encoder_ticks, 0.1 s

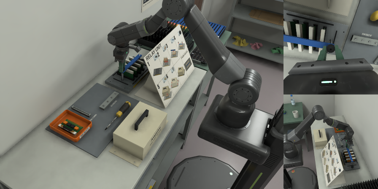R joints -3 57 64 0 59 167, 682 -27 107, 0 0 -100, -28 96 0, 27. Torso joints 527. Base. Camera 74 901 934, 34 -66 -68, -87 -50 5
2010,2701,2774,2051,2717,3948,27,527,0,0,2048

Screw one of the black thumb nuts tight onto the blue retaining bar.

2010,2701,2773,2051,2721,3948,0,527,0,0,2048
